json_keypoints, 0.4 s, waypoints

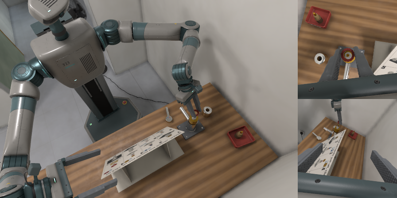R 693 -136 445, 12 88 -47, 96 2 28, 128. L 674 344 231, 45 8 -89, 17 -99 0, 34. Base. Camera 905 -41 1078, -45 25 -86, 59 81 -8
{"right": {"points": [679.4, -240.8, 501.6, 622.2, -137.4, 424.7, 764.4, -134.2, 465.6]}, "left": {"points": [620.2, 335.4, 337.9, 679.1, 317.8, 231.3, 669.9, 371.2, 231.1]}, "base": [0.0, 0.0, 0.000]}

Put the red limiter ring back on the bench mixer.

{"right": {"points": [679.2, -240.8, 501.5, 622.1, -137.3, 424.7, 764.2, -134.2, 465.7]}, "left": {"points": [620.2, 336.2, 299.8, 678.2, 323.5, 193.2, 670.7, 367.0, 193.1]}, "base": [0.5, -0.7, 0.000]}
